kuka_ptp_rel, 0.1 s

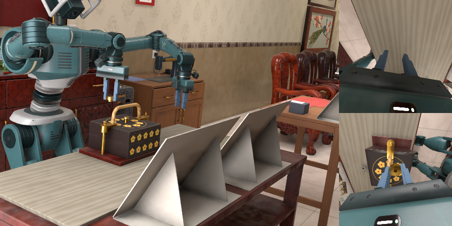R joints 109 30 -98 109 -74 87 -31, 399 -81 1077, -1 -1 -100, -95 -31 1, 28. L joints 117 67 -124 104 99 -80 100, 433 364 1001, -1 -1 -100, 92 -38 0, 40. Torso joints 434. Base. Camera 1483 -1350 1406, -53 82 -22, 83 56 9

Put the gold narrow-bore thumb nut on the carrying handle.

R: PTP_REL {A1 -0.58, A2 -4.99, A3 0.43, A4 -4.06, A5 0.02, A6 -0.08, A7 0.98}
R: GRIP(0.0)
L: PTP_REL {A1 0.01, A2 -0.03, A3 0.01, A4 0.02, A5 0.00, A6 -0.01, A7 0.05}
